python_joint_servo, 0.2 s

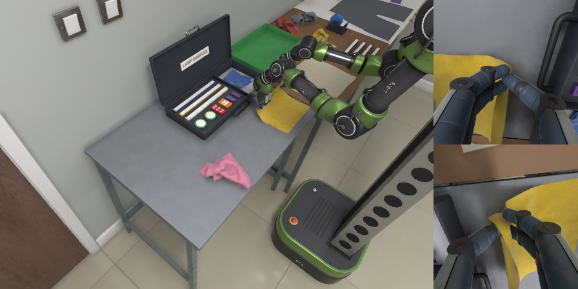R joints -16 5 88 -11 -57 -161, 541 -109 882, -4 0 -100, -100 0 4, 0, tips 0 -6 147, 12 5 148, -12 5 147. L joints -17 5 88 -13 -57 -158, 540 98 882, -3 -1 -100, 100 2 -3, 0, tips 0 6 146, 12 -4 147, -12 -5 148. Torso joints 757. Base. Camera 115 1000 1761, 37 -52 -77, -77 -63 5
right.servo_j([-0.273, 0.081, 1.542, -0.196, -0.987, -2.816])
right.gripper.move(0.000)
right.move_thumb(0.000, -0.006, 0.147)
right.move_index(0.012, 0.005, 0.148)
right.move_middle(-0.012, 0.005, 0.147)
left.servo_j([-0.303, 0.086, 1.538, -0.231, -0.993, -2.755])
left.gripper.move(0.000)
left.move_thumb(0.000, 0.006, 0.146)
left.move_index(0.012, -0.004, 0.147)
left.move_middle(-0.012, -0.005, 0.148)
torso.move(0.757)
base.move(0.000, 0.000, 0.000)

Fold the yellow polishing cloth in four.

right.servo_j([-0.273, 0.067, 1.562, -0.195, -0.985, -2.815])
right.move_thumb(0.000, 0.007, 0.140)
right.move_index(0.012, -0.008, 0.143)
right.move_middle(-0.012, -0.005, 0.143)
left.servo_j([-0.308, 0.072, 1.558, -0.240, -0.994, -2.749])
left.move_thumb(0.000, -0.006, 0.140)
left.move_index(0.012, 0.006, 0.143)
left.move_middle(-0.012, 0.006, 0.143)
